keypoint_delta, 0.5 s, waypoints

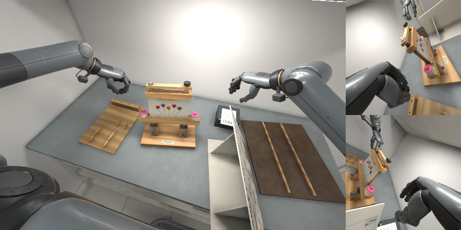R 259 387 444, -16 97 21, -57 -26 78, 34, tips 17 22 123, 26 72 125, 6 73 125, -15 72 121. L -239 435 529, 0 100 7, -90 3 -43, 18, tips 17 -31 123, 25 -65 124, 6 -66 125, -14 -43 56. Base. Head 17 49. Camera 684, 0 75 66, 100 0 0

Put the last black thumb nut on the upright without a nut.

R501500500502501497497499504t500499500i500500500m500500500r500500500 L518409451521500487481501491t502481494i499509498m500510496r500500500 B500500500
